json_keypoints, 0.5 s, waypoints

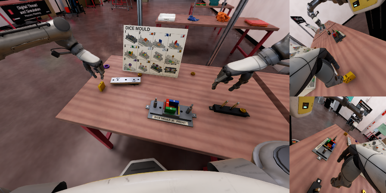R 407 -398 152, 0 0 -100, 30 95 0, 37, tips 13 14 134, 16 87 135, 7 47 80, -11 43 71. L 620 220 100, 0 0 -100, 31 95 0, 14, tips 15 -29 134, 17 -72 136, 7 -47 80, -11 -44 71. Base. Camera 131 -9 466, 64 -7 -77, -10 -99 0
{"right": {"points": [407.1, -398.7, 272.1, 398.3, -425.4, 152.0, 415.3, -371.1, 152.1], "thumb": [12.6, 13.7, 133.7], "index": [16.3, 87.1, 135.2], "middle": [6.7, 46.6, 80.2], "ring": [-10.7, 43.2, 71.5]}, "left": {"points": [620.0, 220.6, 219.9, 625.1, 236.1, 99.9, 614.5, 203.9, 100.0], "thumb": [15.1, -29.4, 133.9], "index": [16.6, -72.4, 135.7], "middle": [7.0, -46.8, 80.0], "ring": [-10.6, -43.5, 71.1]}, "base": [0.0, 0.0, 0.000]}

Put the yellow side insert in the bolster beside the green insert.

{"right": {"points": [407.0, -398.9, 272.0, 398.2, -425.7, 151.9, 415.2, -371.1, 152.1], "thumb": [12.4, 13.9, 133.7], "index": [16.3, 86.9, 135.2], "middle": [6.7, 46.6, 79.5], "ring": [-10.7, 43.2, 71.1]}, "left": {"points": [619.7, 221.9, 164.1, 624.6, 238.3, 44.2, 615.0, 205.8, 44.1], "thumb": [15.4, -29.2, 133.9], "index": [16.5, -72.2, 135.7], "middle": [6.8, -47.0, 79.4], "ring": [-10.6, -43.6, 71.0]}, "base": [0.0, 0.1, 0.000]}
